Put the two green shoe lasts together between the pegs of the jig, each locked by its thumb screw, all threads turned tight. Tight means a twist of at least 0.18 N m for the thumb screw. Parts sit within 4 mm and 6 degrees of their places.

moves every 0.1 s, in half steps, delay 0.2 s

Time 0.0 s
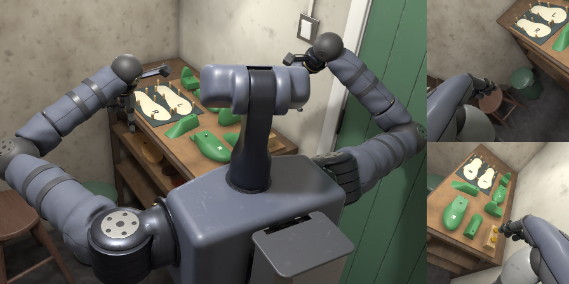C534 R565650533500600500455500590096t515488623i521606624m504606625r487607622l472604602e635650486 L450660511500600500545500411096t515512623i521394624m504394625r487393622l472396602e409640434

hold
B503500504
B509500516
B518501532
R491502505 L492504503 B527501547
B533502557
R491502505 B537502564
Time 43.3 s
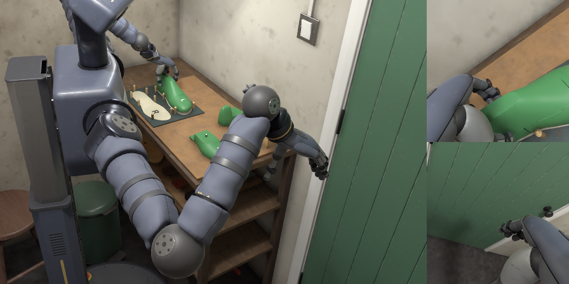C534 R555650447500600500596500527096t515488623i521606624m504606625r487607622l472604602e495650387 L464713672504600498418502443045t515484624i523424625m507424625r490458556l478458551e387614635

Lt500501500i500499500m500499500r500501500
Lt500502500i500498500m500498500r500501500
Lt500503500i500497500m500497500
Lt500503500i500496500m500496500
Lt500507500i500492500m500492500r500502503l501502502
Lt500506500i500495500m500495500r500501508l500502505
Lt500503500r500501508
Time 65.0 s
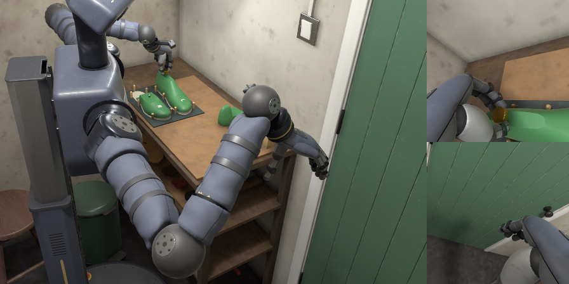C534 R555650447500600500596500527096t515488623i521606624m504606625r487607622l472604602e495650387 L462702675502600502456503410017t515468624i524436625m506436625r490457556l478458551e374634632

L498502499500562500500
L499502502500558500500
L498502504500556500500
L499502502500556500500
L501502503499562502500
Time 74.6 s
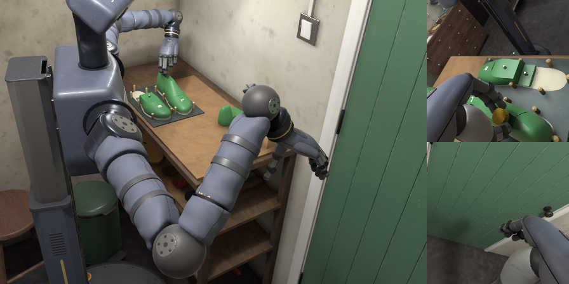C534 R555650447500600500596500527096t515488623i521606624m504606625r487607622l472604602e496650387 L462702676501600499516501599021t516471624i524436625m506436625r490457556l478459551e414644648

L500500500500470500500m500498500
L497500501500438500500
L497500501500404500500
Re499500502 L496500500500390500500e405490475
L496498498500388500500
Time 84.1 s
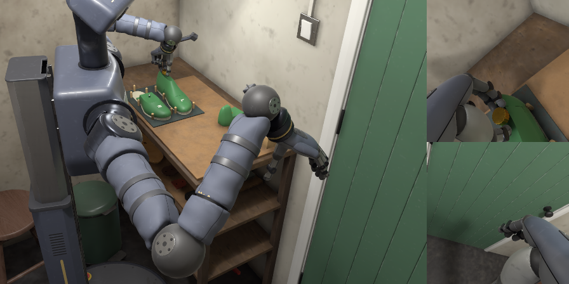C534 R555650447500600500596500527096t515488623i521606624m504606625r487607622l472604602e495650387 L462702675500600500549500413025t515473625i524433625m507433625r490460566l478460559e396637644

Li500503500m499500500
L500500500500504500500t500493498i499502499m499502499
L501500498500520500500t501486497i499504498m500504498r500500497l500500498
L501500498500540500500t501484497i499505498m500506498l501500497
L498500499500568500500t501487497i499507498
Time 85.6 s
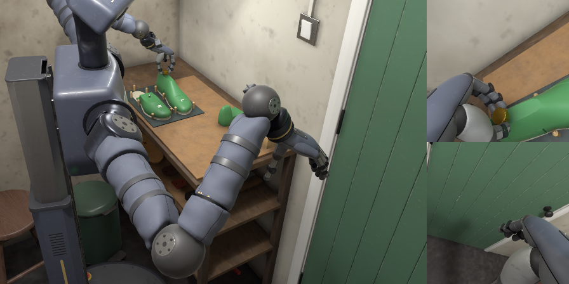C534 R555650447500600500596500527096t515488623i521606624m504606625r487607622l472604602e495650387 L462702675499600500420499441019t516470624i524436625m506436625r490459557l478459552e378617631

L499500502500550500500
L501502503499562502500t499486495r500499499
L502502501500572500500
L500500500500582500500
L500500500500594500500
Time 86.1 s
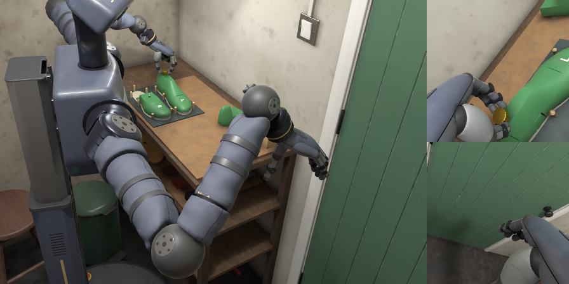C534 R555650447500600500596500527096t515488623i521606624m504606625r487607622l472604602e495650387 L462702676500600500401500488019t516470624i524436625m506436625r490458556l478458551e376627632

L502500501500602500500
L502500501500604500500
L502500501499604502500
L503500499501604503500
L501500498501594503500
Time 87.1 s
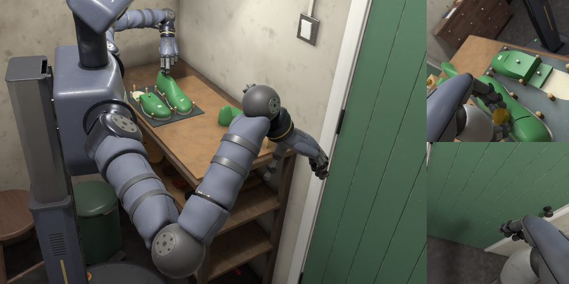C534 R555650447500600500596500527096t515488623i521606624m504606625r487607622l472604602e495650387 L462702676501600500488500599019t515470624i524436625m507436625r490458556l478458550e408644647

L498500499501486503500t500503500i500496500m500496500
L498500499500480500500
L500500500500460500500t500502500i500497500r500501502l500501501
L497500501500428500500m500499500r500501504l500501503
L497498501500404500500l501502506
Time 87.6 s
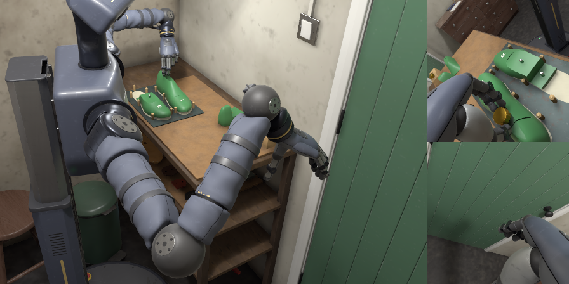C534 R555650447500600500596500527096t515488623i521606624m504606625r487607622l472604602e495650387 L462702676500600500480500598027t516474624i524432626m507432625r490458556l478458550e407643647

L496498498500396500500t499501500r500501507l500501504e406474465
L496498498500394500500r500501505
L499498497501394498500r500501505l500500502
L501500498501400498500
L500500500501412498500r500500502
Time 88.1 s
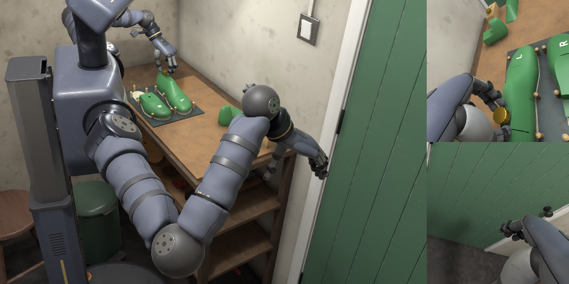C534 R555650447500600500596500527096t515488623i521606624m504606625r487607622l472604602e495650387 L462702676499600500413499549029t515475624i524430626m507431625r490460563l478460556e386637640

L500500500500420500500l500500502
L501500498500432500500
L501498498501448498500
L501498498501456498500e515446492
L500500500500456500500l501501501
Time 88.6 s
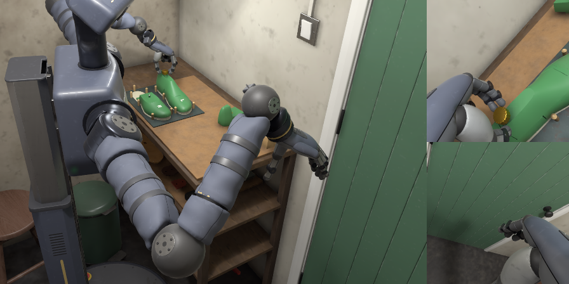C534 R555650447500600500596500527096t515488623i521606624m504606625r487607622l472604602e495650387 L462702676499600500406499465030t515475624i524430626m507431625r490460566l478460559e377623632

L501502498498456499500e516470499
L501502498498452499500
L502500501500448500500
L501498503500448500500
L501498503501444498500
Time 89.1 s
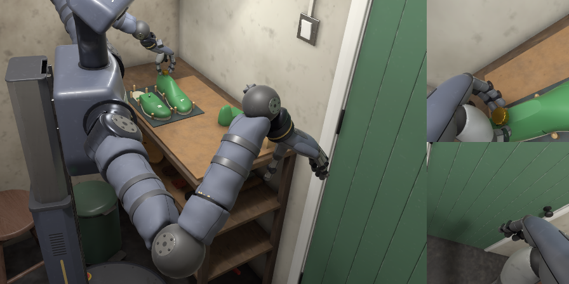C534 R555650447500600500596500527096t515488623i521606624m504606625r487607622l472604602e495650387 L462702675499600499429499429030t515475624i524430626m507431625r490460566l479461560e381613631

L502500501500426500500
L502500501500406500500
L502500501502398501500
L500502500500398500500
L499502497499414502500
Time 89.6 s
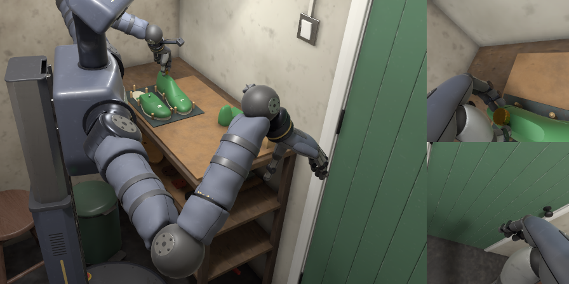C534 R555650447500600500596500527096t515488623i521606624m504606625r487607622l472604602e495650387 L462702675501600500492500400030t515475624i524430626m507431625r490460566l479461560e385621636

L499502497499438502500
L499502497499466502500
hold
L500500500
hold
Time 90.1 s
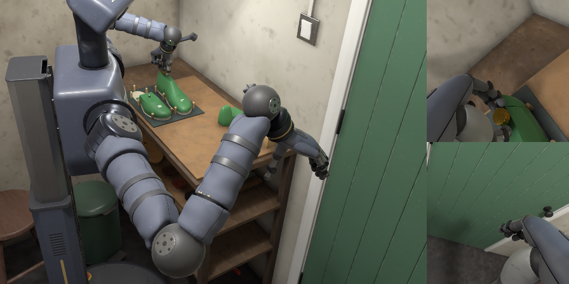C534 R555650447500600500596500527096t515488623i521606624m504606625r487607622l472604602e495650387 L462702675500600501549500413030t515475624i524430626m507431625r490460566l479461560e397634644

Lt500498500i500504500m500504500
L500500500498502499500t500496500i500506500m500505500
L500500500500504500500i500506500m500505500
L501500498500504500500t500496500i500506500m500505500
L501500498t500501500i500506500m500501500
Lt500497499i499503499m500503499
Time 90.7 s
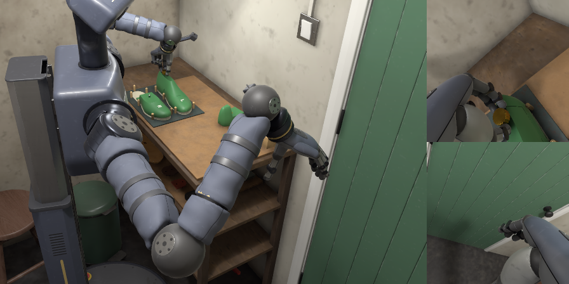C534 R555650447500600500596500527096t515488623i521606624m504606625r487607622l472604602e495650387 L462702675500600500548500412022t515473624i524435626m507435626r490460566l479461560e397634644

L500500500500502500500t501490498i499505498m499505498r500500497l500500498
L501500498500518500500t501484496i498507497m499508497
L501500498500538500500t501487497i499506498m500506498r500500497l501500497
L498500499500566500500t501487496i499508497m500507497r500500497l501499497e452460474
L498500499500590500500r500500497
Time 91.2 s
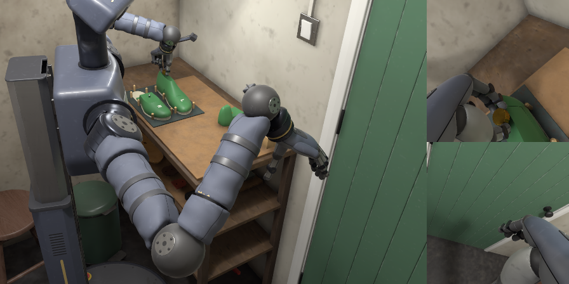C534 R555650447500600500596500527096t515488623i521606624m504606625r487607622l472604602e495650387 L462702675500600500545500411020t515471624i524437626m506437625r490460565l479461559e395632643

L498500499500600500500t501486496i499509498m500508497r500500497l500500498
L498500499500602500500t500485496r500500497l500500498
L500500500499586497500l500500498
L500502500499566497500i498509497r500499497l500499498
L498502499498558499500e508460488
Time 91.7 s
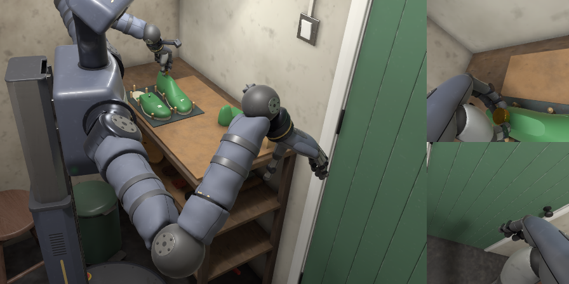C534 R555650447500600500596500527096t515488623i521606624m504606625r487607622l472604602e495650387 L462702675499600500462500407019t516470624i524437626m506437625r490460560l479461555e382619634

L498502499500554500500
L499500502500546500500r499499499l500499498e510482498
L499500502500540500500e487520500
L499500502500540500500
L499500502500540500500r500499499
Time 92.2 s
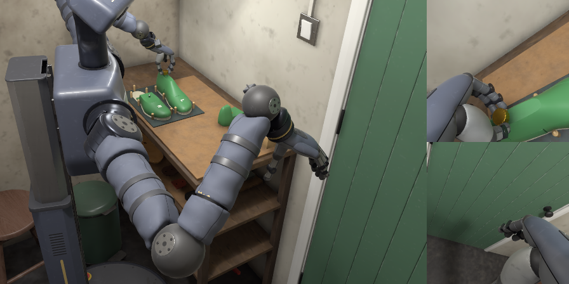C534 R555650447500600500596500527096t515488623i521606624m504606625r487607622l472604602e495650387 L462702675500600500419499441019t515471624i524437626m507437625r490459557l479459552e383610631

L499500502500542500500
L500500500500556500500
L500500500500568500500
L500500500501578498500
L499500502503590499500
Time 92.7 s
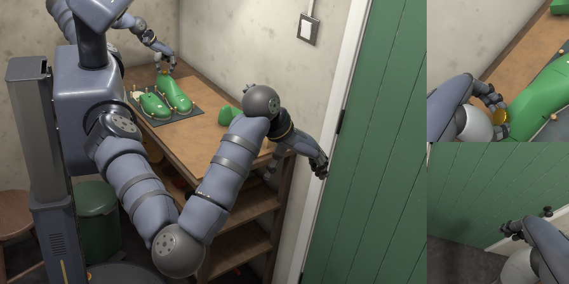C534 R555650447500600500596500527096t515488623i521606624m504606625r487607622l472604602e495650387 L462702675500600499402500479019t515471624i524437626m507437625r490458556l478459551e377625632

L499500502502600501500
L502500501500604500500
L502500501500604500500
L500500500502602501500
L500502500501596503500
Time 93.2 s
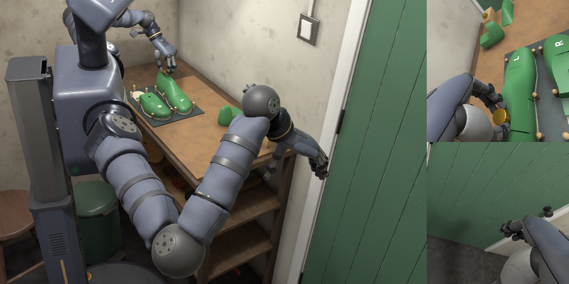C534 R555650447500600500596500527096t515488623i521606624m504606625r487607622l472604602e495650387 L462702676500600500421501561019t515471624i524438626m507437625r490458556l478459551e389638641

L500502500501574503500
L500500500501550503500t500490497i499506498m500505498r500499500
L500500500502528501500t500498500i500501500m500501500r500499500
Lt500501500i500499500m500499500r500501500
L500500500501496503500t500502500i500497500m500497500r500501500
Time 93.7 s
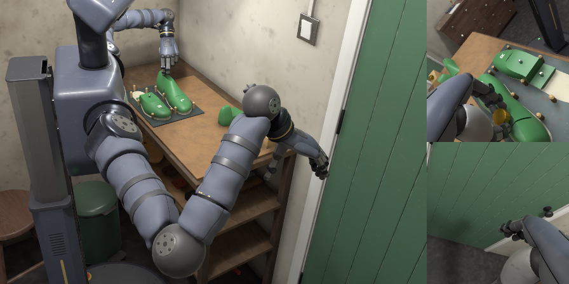C534 R555650447500600500596500527096t515488623i521606624m504606625r487607622l472604602e495650387 L462702676500600499486501599019t515471624i524438626m507437625r490458556l478459551e408644647

L499500502499486502500t499503500i500496500m500496500
L499500502500478500500t499504500i500495500m500495500r500500501l500500501
L498500499500466500500t500503500r500500503l500501503
L498500499502436501500t500501500r500501504
L498500499502408501500r500501507l501502506
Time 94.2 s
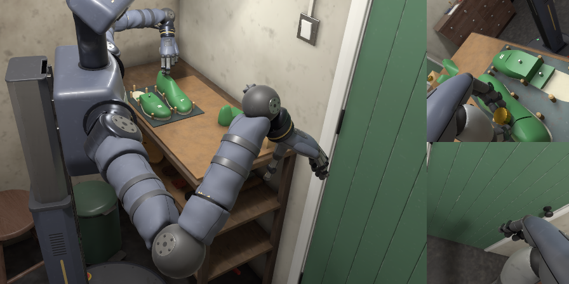C534 R555650447500600500596500527096t515488623i521606624m504606625r487607622l472604602e495650387 L462702676500600500483500599026t515474624i524434626m507434626r490458556l478459551e407643647

L496500500500396500500l500500504e409472468
L498498499499394497500r500501504l500500502
L501498498501394498500r500500502l500500502
L498500499500398500500r500500502l501501503
L498500499501408498500
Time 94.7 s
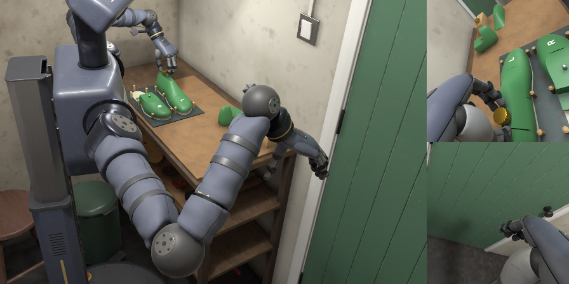C534 R555650447500600500596500527096t515488623i521606624m504606625r487607622l472604602e495650387 L462702676499600500415500552030t515476624i524431626m507431626r490460564l478460557e387637640

L500500500501418498500
L501500498501432498500
L501500498501446498500
L500500500500456500500
L500500500500460500500
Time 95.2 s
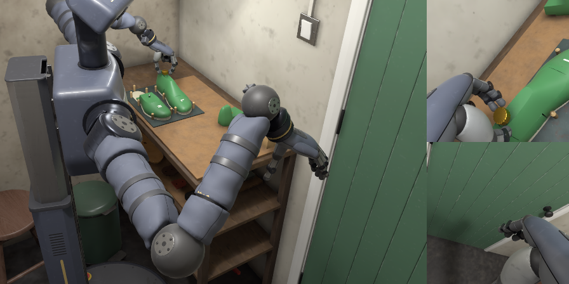C534 R555650447500600500596500527096t515488623i521606624m504606625r487607622l472604602e495650387 L462702676500600500404500472030t515476624i524431626m507431626r490460566l479461560e377623632

L501500498500460500500
L502500496498458499500e523468498
L502500496498454499500
L501498503500452500500
L500498504501450498500
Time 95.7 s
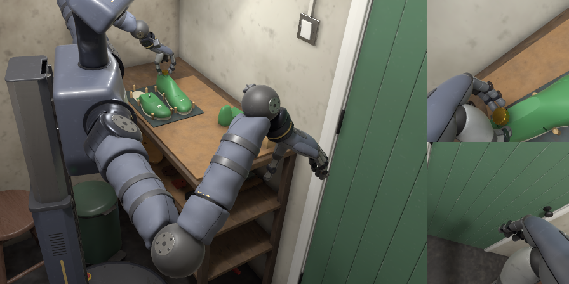C534 R555650447500600500596500527096t515488623i521606624m504606625r487607622l472604602e495650387 L462702675499600500420499440030t515476624i524431626m507431626r490460566l479461560e384609631

L499500502501446498500
L500500500500428500500
L503500499499406502500
L502500501500396500500
L502502501500398500500
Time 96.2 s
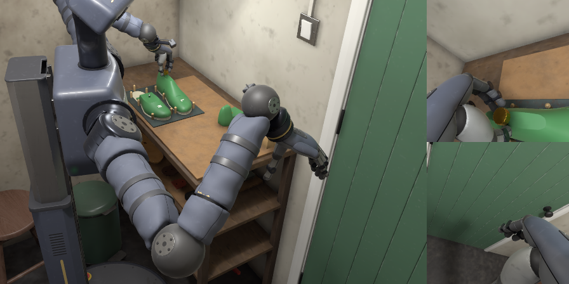C534 R555650447500600500596500527096t515488623i521606624m504606625r487607622l472604602e495650387 L462702675500600500466500406030t515476624i524431626m507431626r490460566l479461560e384616634

L500502500499418502500
L499502497499442502500
L499502497499468502500
hold
hold
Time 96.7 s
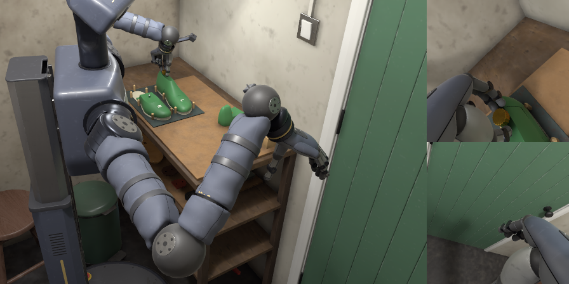C534 R555650447500600500596500527096t515488623i521606624m504606625r487607622l472604602e495650387 L462702675501600501545500411030t515476624i524431626m507431626r490460566l479461560e396632643

hold
L500500500500502500500t500495500i500507500m500506500
L498500499500504500500
L498500499500504500500t500495500i500507500m500506500
Lt500495500i500502499m500507499
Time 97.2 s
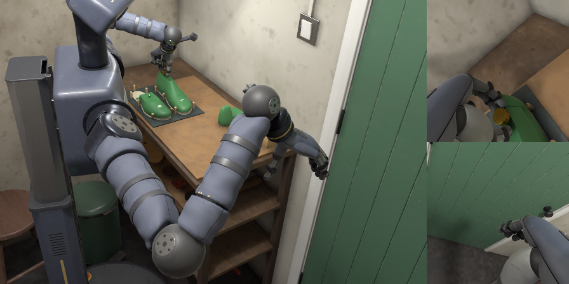C534 R555650447500600500596500527096t515488623i521606624m504606625r487607622l472604602e495650387 L462702675500600500549500413025t515474624i524434626m507433626r490460566l479461560e397633644

Lt500496499i499504499m499503499
L501500498498504499500t500490497i499507498m499505497r500500498l500500498
L501500498500520500500t501485495i498510497m499507496r500500497
L500500500500542500500t501485495l501500497
L498500499500570500500t501485495i499510497m500508497r500500497l501499497
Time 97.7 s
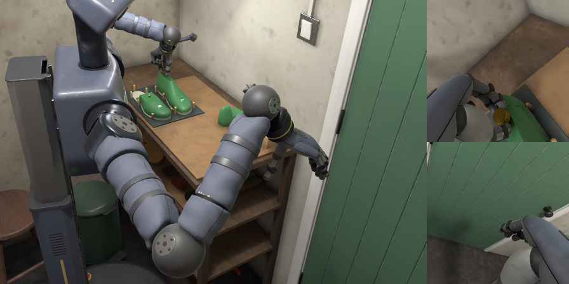C534 R555650447500600500596500527096t515488623i521606624m504606625r487607622l472604602e495650387 L462702675500600500544500410019t515471624i524437626m506437625r490460565l479461559e396632644

L498500499500592500500i499510497r500500497e445440462
L498500499500600500500l500500498
L498500499500600500500t500485496r500500497l500500498
L498500499498584499500
L500500500498568499500r500500497l500499498
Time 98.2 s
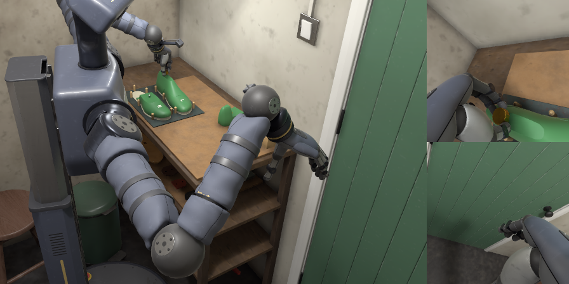C534 R555650447500600500596500527096t515488623i521606624m504606625r487607622l472604602e495650387 L462702675499600500470500405018t516470624i524437626m506437625r490460561l479460555e385619636

L498500499498560499500
L498500499498554499500e530452493
L499500502501542498500r499499498l500499498
L501500503503534499500
L499498502501534498500
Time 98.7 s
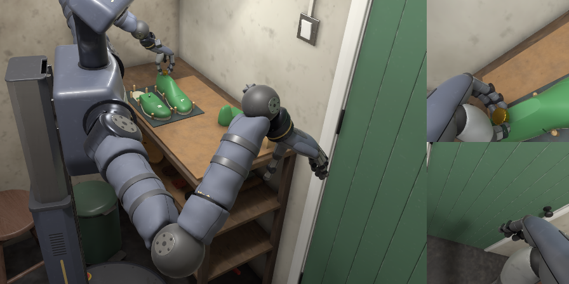C534 R555650447500600500596500527096t515488623i521606624m504606625r487607622l472604602e495650387 L462702675499600499421499439018t515470624i524438626m506437625r491460558l479460553e386607631

L499500502500534500500r500498499
L500500500500534500500
L500500500500542500500t500488497i498507498m500505498l500499500
L500500500500560500500t500489497
L499498502500574500500
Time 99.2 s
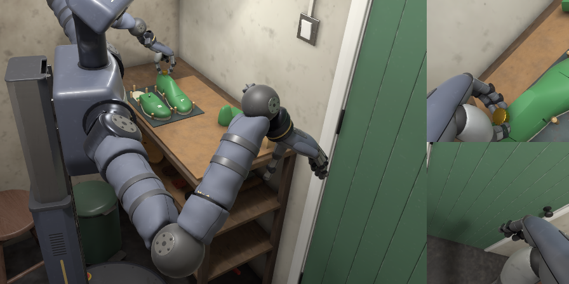C534 R555650447500600500596500527096t515488623i521606624m504606625r487607622l472604602e495650387 L462702675500600500405500467018t516471624i524438626m506437625r490457556l478459551e379618631

L499500502502586501500
L500500500502596501500t500488497
L502500501500602500500t499486496i499509497m500506498
L502500501500604500500t500484495m500507497
L502500501502604501500
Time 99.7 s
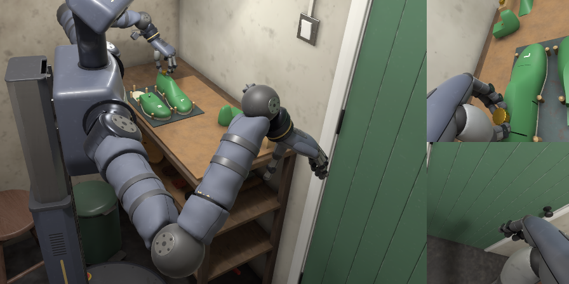C534 R555650447500600500596500527096t515488623i521606624m504606625r487607622l472604602e495650387 L462702675500600500410500544019t516471624i524437626m506437625r490457556l478458551e383635638

L500500500502602501500
L500498500500586500500i498509497
L500500500499564502500t500486496i498508498m500506498
L500500500501538503500t500494498i499504499m500503499
L498498499502516501500t500501500i500499500m500499500
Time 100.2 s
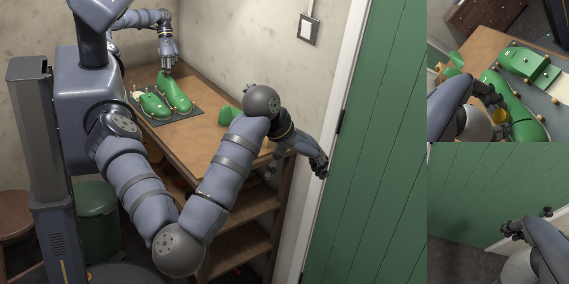C534 R555650447500600500596500527096t515488623i521606624m504606625r487607622l472604602e495650387 L462702676501600499478501598018t515471624i525438625m506437625r490457556l478458551e404643647

L498498499502500501500t500502500i500498500m500498500
L498500499501492503500t500503500i500497500m500497500
L500500500501484503500t500503500i500497500m500496500
L500500500500476500500t500504500i500495500m500496500r500502502l500501501
L497500501500450500500t500502500r500502506l501502505
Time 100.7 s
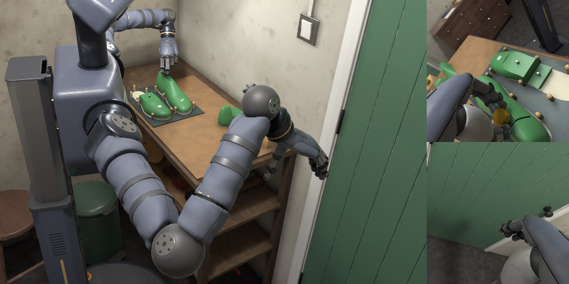C534 R555650447500600500596500527096t515488623i521606624m504606625r487607622l472604602e495650387 L462702676500600500487500599023t516473624i525435626m506435626r490457556l478458551e408644647

L497500501500418500500i499498500r500500505l500502503
L498500499500402500500r500501503l501502505
L496498498500398500500r500500502l500500503e412468466
L498498499501396498500r500500503
L500500500501396498500r500499503l500500502
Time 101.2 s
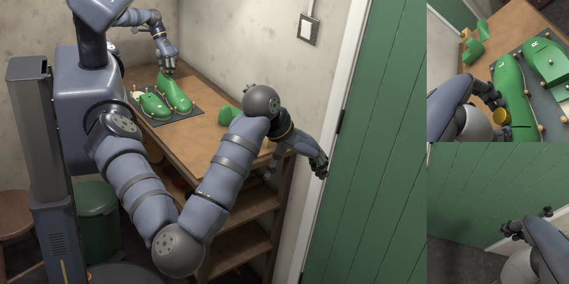C534 R555650447500600500596500527096t515488623i521606624m504606625r487607622l472604602e495650387 L462702676499600500428499569030t515476624i524431626m506431626r490459561l478460556e395639644

L498500499500402500500r500500502
L499500497500412500500r500500502
L501500498501424498500r500501501l501500501
L503498499501444498500r500501501
L503498499501460498500r500501501
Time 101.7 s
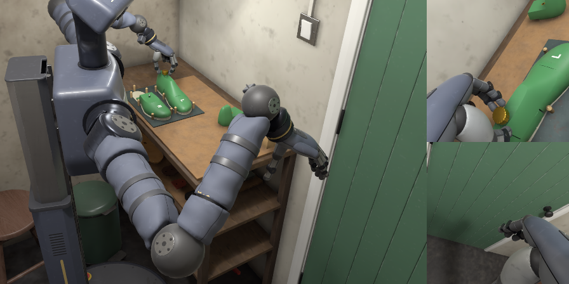C534 R555650447500600500596500527096t515488623i521606624m504606625r487607622l472604602e495650387 L462702675499600499400499492030t515476624i524431626m506431626r490459564l478461558e378627633

L500500500500468500500
L497500501500470500500
L500500500500468500500
L501500498500468500500e548440497
L502502496500470500500
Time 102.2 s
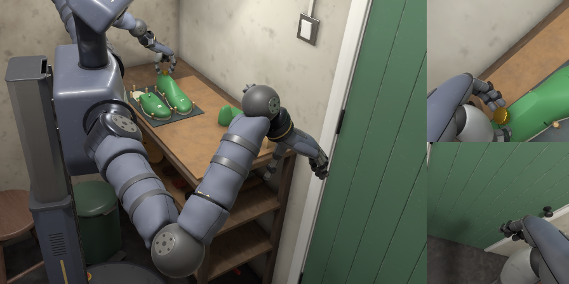C534 R555650447500600500596500527096t515488623i521606624m504606625r487607622l472604602e495650387 L462702676500600500413500450030t515476624i524431626m506431626r490460566l479460559e382612631

L501502498498468499500
L499500502498464499500
L498498504500464500500
L499498502500464500500
L500500500500464500500
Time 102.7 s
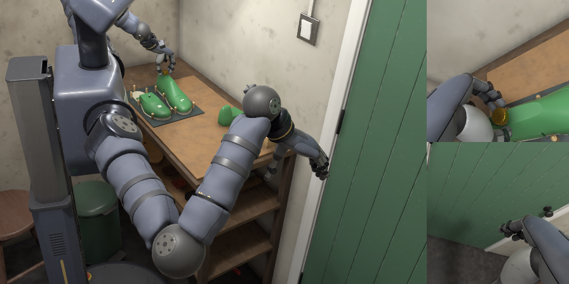C534 R555650447500600500596500527096t515488623i521606624m504606625r487607622l472604602e495650387 L462702675500600499432500426030t515476624i524431626m506431626r490460566l479460559e387606631

L503500499500450500500
L503500499500422500500
L500500500500402500500
L502500501502396501500
L500502500499408502500
